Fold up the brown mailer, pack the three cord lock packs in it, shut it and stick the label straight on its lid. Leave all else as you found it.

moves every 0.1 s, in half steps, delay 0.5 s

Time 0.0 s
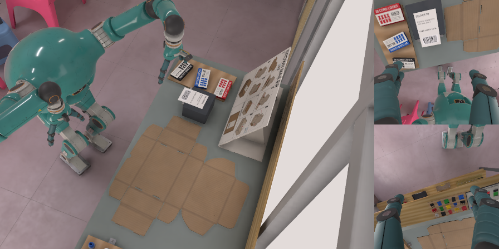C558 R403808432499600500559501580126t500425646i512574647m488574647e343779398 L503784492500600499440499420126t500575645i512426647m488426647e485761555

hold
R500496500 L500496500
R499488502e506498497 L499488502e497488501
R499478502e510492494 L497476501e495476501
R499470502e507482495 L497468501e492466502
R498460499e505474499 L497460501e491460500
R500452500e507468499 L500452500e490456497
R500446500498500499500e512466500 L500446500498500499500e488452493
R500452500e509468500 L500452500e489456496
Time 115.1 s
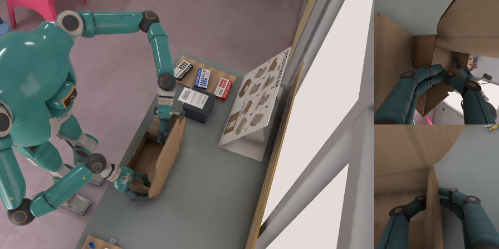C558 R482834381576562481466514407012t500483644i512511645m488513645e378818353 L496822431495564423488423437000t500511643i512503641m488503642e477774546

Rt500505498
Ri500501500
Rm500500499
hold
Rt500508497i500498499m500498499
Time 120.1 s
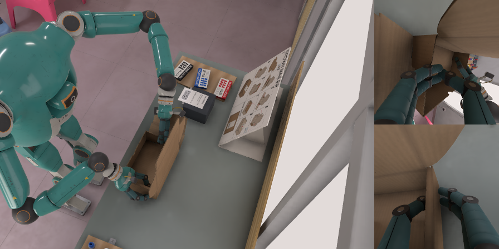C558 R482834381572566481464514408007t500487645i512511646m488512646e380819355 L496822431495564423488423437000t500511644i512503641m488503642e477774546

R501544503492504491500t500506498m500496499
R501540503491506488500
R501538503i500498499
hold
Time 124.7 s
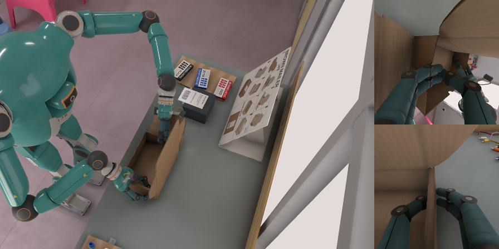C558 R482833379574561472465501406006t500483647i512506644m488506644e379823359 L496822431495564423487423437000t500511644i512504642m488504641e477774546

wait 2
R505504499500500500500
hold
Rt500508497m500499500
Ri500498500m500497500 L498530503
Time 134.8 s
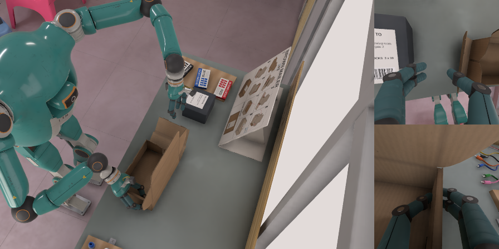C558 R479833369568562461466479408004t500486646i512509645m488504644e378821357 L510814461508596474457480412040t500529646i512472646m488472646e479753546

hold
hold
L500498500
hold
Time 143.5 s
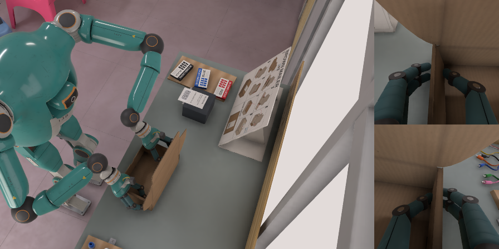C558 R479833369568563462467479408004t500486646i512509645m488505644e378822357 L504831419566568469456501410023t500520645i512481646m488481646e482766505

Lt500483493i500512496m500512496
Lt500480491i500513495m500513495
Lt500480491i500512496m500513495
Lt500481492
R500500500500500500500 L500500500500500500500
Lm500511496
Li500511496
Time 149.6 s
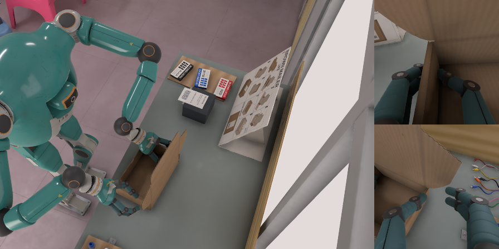C558 R472806359577564501512487402036t500472646i512525646m488525647e364803338 L504834419578558478459522412004t500508642i512486646m488489645e480769497

R545494489510436499500 L514502536500496500500
R549502495509444500500 L512504535
R543504497507454499500 L510502531500498500500
R539504497504460500500 L509502528500496500500
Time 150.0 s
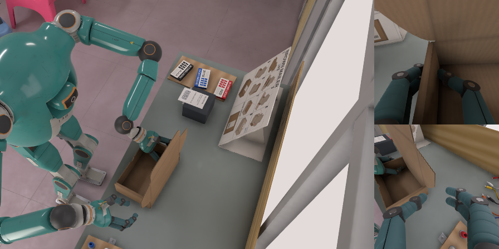C558 R471797349567562540555494417036t500472646i512526646m488526646e364793333 L505833423578559478459521411004t500508642i512486646m488489645e481769500

R532504497504468500500 L512502532500496500500
R522504498502478501500 L513502537500496500500
R510504499500488500500 L513502537500496500500
R503502499500496500500 L511502534500496500500
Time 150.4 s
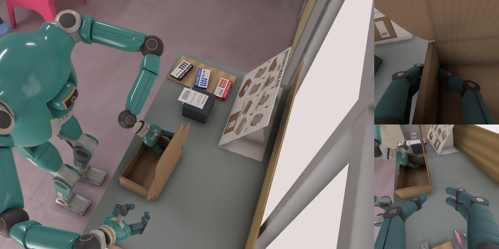C558 R480796348544557569585498447036t500472646i512526646m488526646e390786337 L508833430578559480461521410004t500508642i512486646m488489645e482768506

L508502526
L506502517501498498500
hold
L501502503
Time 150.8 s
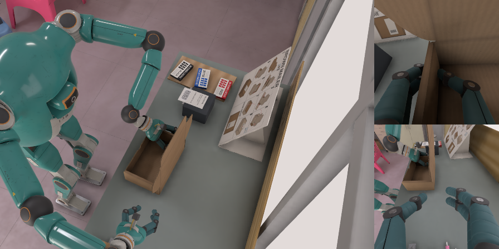C558 R484796348531556577593499463036t500472646i512526646m488526646e405778342 L511833437579559482464521409004t500508642i512486646m488489645e483767512

hold
hold
hold
hold
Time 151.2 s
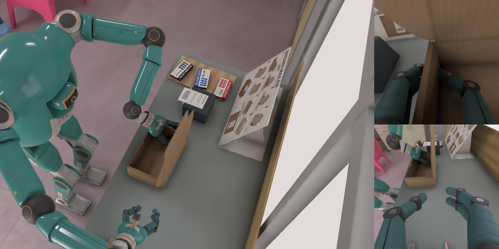C558 R484796348531556577593499463036t500472646i512526646m488526646e405777342 L512833441579558484466521408004t500508642i512486646m488489645e483767516

R497498501
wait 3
Lt500491496i500509497m500508497
Lt500501500i500501500m500501500
Lt500501500i500499500m500499500
Lt500502500i500497500m500497500
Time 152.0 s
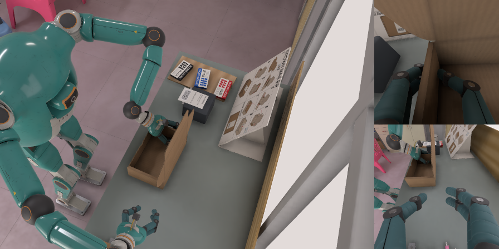C558 R484796348531556577593500463036t500472646i512526646m488526646e404778342 L512833442579558484466521408005t500509643i512485646m488489645e483767516

Lt500503500i500496500m500496500
Lt500510501i500492500m500491500
Lt500518502i500490500m500486501
Lt500516502i500491500m500487501
Lt500509502m500492501
Lt500503501
L500496500m500499500
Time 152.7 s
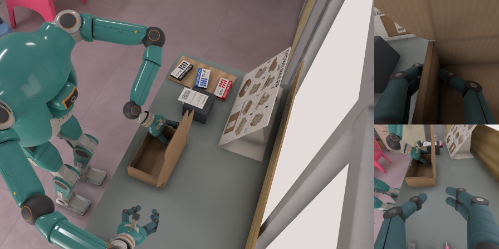C558 R484796348531556577593500463036t500472646i512526646m488526646e404778342 L512834442579558484466521409015t500514643i512481647m488484645e483767516

L500488500
L500464500493500508500
L499432502483500518500e503446543
L498418503478500522500
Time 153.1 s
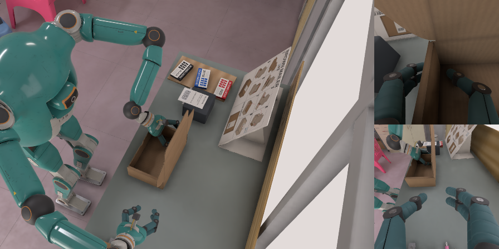C558 R484796348531556577593500463036t500472646i512526646m488526646e404778342 L512834442579558484466521409040t500529645i512472647m488472646e483767516

L497428505481500521500
L496452502487500515500
L498478499493500508500
hold
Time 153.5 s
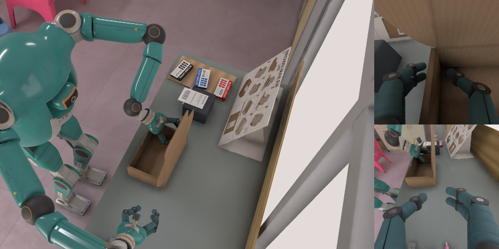C558 R484796348531556577593500463036t500472646i512526646m488526646e404778342 L512826442576562480464514408040t500529645i512472647m488472646e484761520

hold
hold
hold
Lt500505500i500496500m500496500
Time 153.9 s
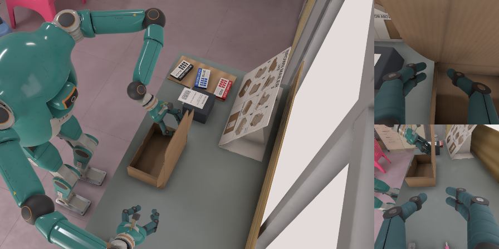C558 R484796348531556577593500463036t500472646i512526646m488526646e404778342 L511815442568568473464500407040t500529645i512472647m488472646e483754528

Lt500513500i500487500m500487500
Lt500521500i500480500m500480500
Lt500525500i500475500m500475500
Lt500527500i500473500m500474500
Lt500527499i500477500m500473500
Lt500518500m500482500
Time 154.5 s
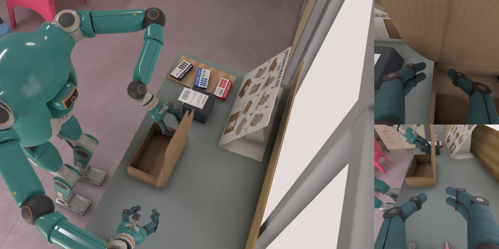C558 R484796348531556577593500463036t500472646i512526646m488526646e404778342 L511815442568568473464500407049t500534646i512468647m488468646e483754528

Li500489499m500490499
Lt500503500
L500498504t500496500i500501500m500503500
L495488520t500492502i500508502m500506502
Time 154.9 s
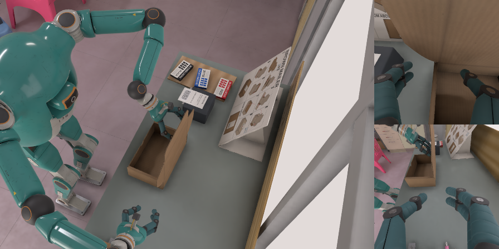C558 R484796348531556577593500463036t500472646i512526646m488526646e404778342 L511815442568568473464500407113t500566646i512437648m488436647e483754528

L491476541501500503500t500498500i500503500m500503500
L493466572506500513500t500492502i500506502m500507502
L504464601513500526500t500481504i500514503m500515503e467442599
L521472616519502543500t500499500i500501500m500501500e457438600
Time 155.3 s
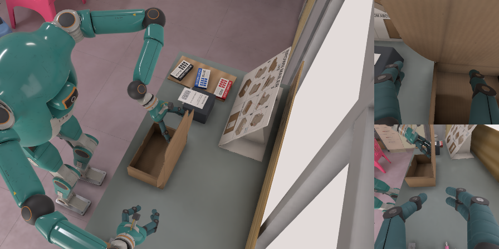C558 R484796348531556577593500463036t500472646i512526646m488526646e404778342 L511815442568568473464500407126t500574646i512427647m488427647e483754528

L537484618524502555500t500494501i500505501m500505501
L551492612524500555500t500512496i500491497m500491497
L563492603519502548500
L584500587513502530500
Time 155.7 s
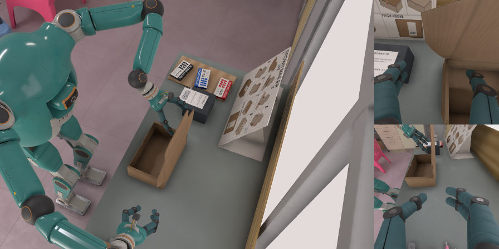C558 R484796348531556577593500463036t500472646i512526646m488526646e404778342 L510808457562575476464501407110t500563649i512436649m488436649e479746543

L603506575506500513500
L611510568
L615508565i500499500m500499500e517516475
L616508564
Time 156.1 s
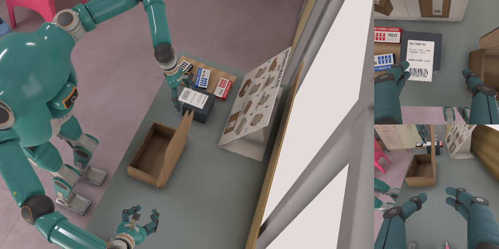C558 R484796348531556577593500463036t500472646i512526646m488526646e404778342 L520806482529595489462501407117t500567647i512434648m488434648e472740555

L610510561501498498500
L586528551
L560548536
L532568521
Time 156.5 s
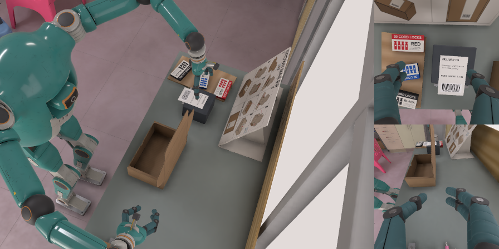C558 R484796348531556577593500463036t500472646i512526646m488526646e404778342 L543808497522597491462500407123t500571646i512431647m488431647e475744552

L513580510
L504568505
L501548503
L499524502
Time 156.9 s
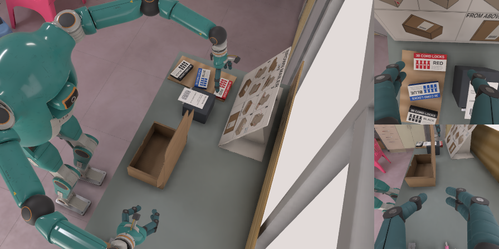C558 R484796348531556577593500463036t500472646i512526646m488526646e404778342 L561814508522597491463500407124t500571646i512430647m488430647e480751542

hold
L500500500
hold
hold
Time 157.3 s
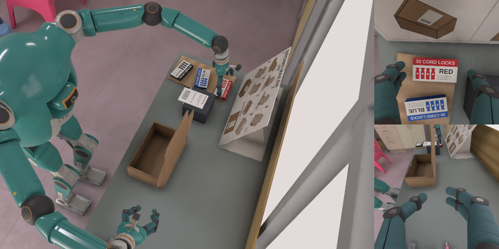C558 R484796348531556577593500463036t500472646i512526646m488526646e404778342 L563828510523597492463501407124t500571646i512430647m488430647e481759540

L497502501
L495506504
L494508506
L494508506
L498508503
L499510502
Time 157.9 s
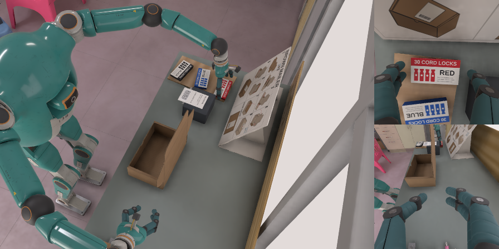C558 R484796348531556577593500463036t500472646i512526646m488526646e404778342 L563829510523597492463501407124t500571646i512430647m488430647e481759541

L500510500
L500510500
L500510500
L500512500
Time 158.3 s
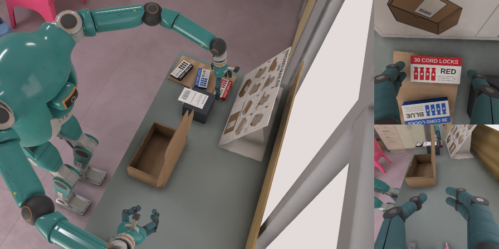C558 R484796348531556577593500463036t500472646i512526646m488526646e404778342 L562830511523597492463501407124t500571646i512430647m488430647e480760542

L500512500
L500510500
L500500500
hold
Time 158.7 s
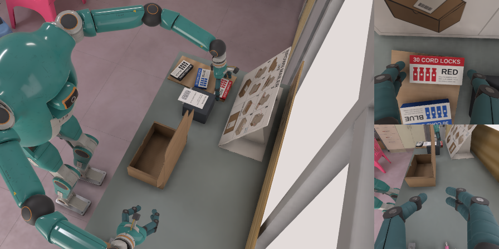C558 R484796348531556577593500463036t500472646i512526646m488526646e404778342 L562832511523597492463501407124t500571646i512430647m488430647e480761542

hold
hold
Lm500501500
hold
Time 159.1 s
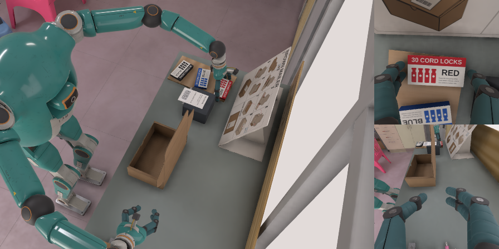C558 R484796348531556577593500463036t500472646i512526646m488526646e404778342 L562834511523597492463501407124t500571646i512430647m488429646e480761542

Lt500495500i500504500m500504500
Lm500505500
Lt500496500i500504500m500506500
Lt500497500i500504500m500506501
Li500504500m500506501
Lt500498500i500504500m500506501
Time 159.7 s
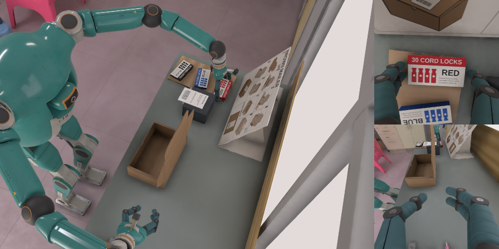C558 R484796348531556577593500463036t500472646i512526646m488526646e404778342 L562834511523597492463501407122t500570646i512431647m488431646e480761542

Lt500498500i500504500
Lt500502500i500499500m500506500
hold
Lm500506500
Lm500507501
Lm500507501
Lt500497500m500503501
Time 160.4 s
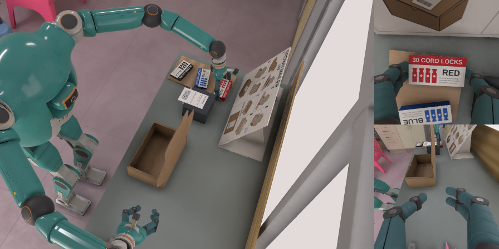C558 R484796348531556577593500463036t500472646i512526646m488526646e404778342 L562834511523597492463501407110t500564646i512439647m488437646e480761542

Lt500493501i500503501m500505501
Lt500489501i500506501m500508501
Lt500488502i500508502m500511502
Li500507501m500512502
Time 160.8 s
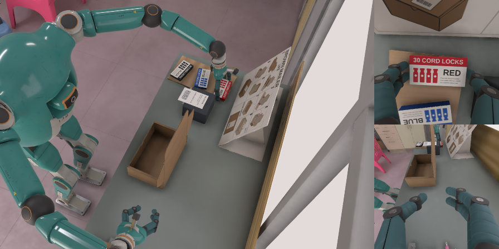C558 R484796348531556577593500463036t500472646i512526646m488526646e404778342 L562834511523597492463501407111t500566646i512437647m488440646e480761542

Li500507501m500514502
hold
Lm500513501
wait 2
L500492500
L500478500
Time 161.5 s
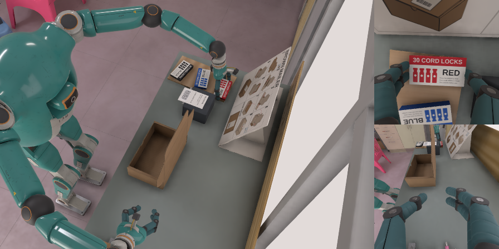C558 R484796348531556577593500463036t500472646i512526646m488526646e404778342 L562834511523597492463502407105t500563646i512440648m488441646e480761542

L500446500
L498418499
L492398498
L478400490
L449430469
L420464447
L402484437
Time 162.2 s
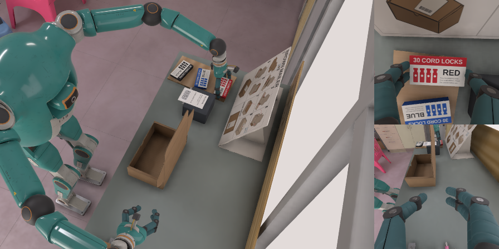C558 R484796348531556577593500463036t500472646i512526646m488526646e404778342 L562826511523597492463501407105t500563646i512441648m488441646e480756544

L395490433499502502500
L392492431
L394492431e492478507
L400492425e499480493
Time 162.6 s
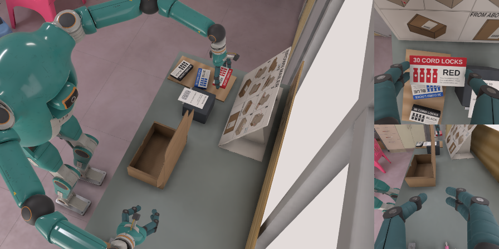C558 R484796348531556577593500463036t500472646i512526646m488526646e404778342 L554808506523597492463501407105t500563646i512441648m488441646e476746551

L409494418499502502500e510488474
L425498405e523494448
L445500390e530496423
L452506385e533502406
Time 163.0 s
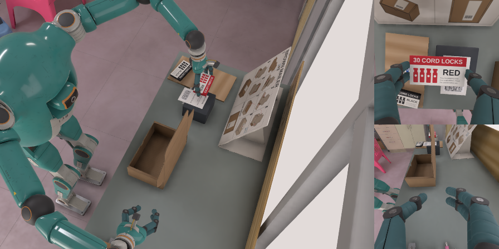C558 R484796348531556577593500463036t500472646i512526646m488526646e404778342 L531806492524597492462501407105t500563646i512441648m488441646e473741555

L456504383500502500500e528502399
L454506382e522504393
L454502382e513502392
L454502382
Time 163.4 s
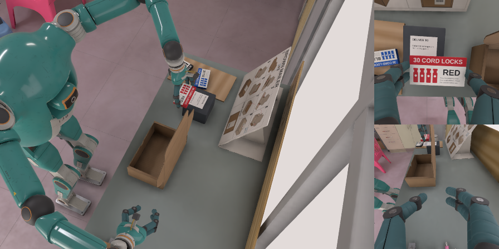C558 R484796348531556577593499463036t500472646i512526646m488526646e404778342 L513805473523597491462501408105t500563646i512441648m488441646e477739545

L456506387
L460520404498502499500
L471536426
L485560457
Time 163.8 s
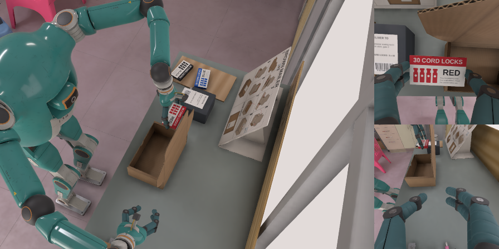C558 R484796348531556577593500463036t500472646i512526646m488526646e404778342 L504806447523597492461501408105t500563646i512441648m488441646e482740522

L495580481
L497586494
L499576495
L499556497
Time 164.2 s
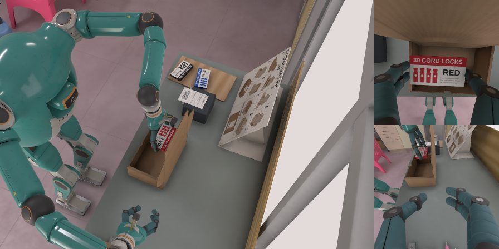C558 R484796348531556577593500463036t500472646i512526646m488526646e404778342 L495809424523597491460501408105t500563646i512441648m488441646e481743501

L498538499
L500522500
L500514500
hold
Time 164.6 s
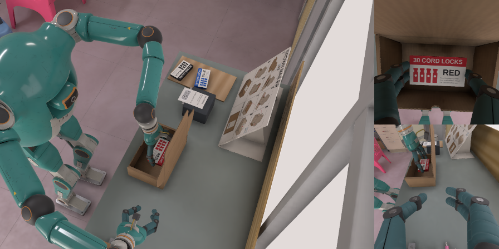C558 R484796348531556577593500463036t500472646i512526646m488526646e404778342 L493825420523597491460501408105t500563646i512441648m488441646e481753497

hold
hold
hold
hold
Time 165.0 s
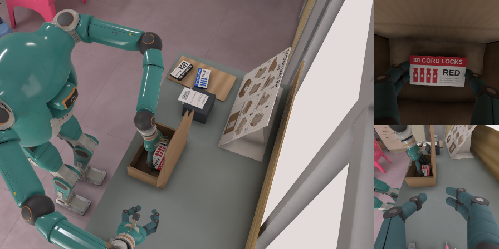C558 R484796348531556577593500463036t500472646i512526646m488526646e404778342 L493833419523597491460501408105t500563646i512441648m488441646e481757496

L502498501
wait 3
L500502500
L500506500e499496497
L499510502
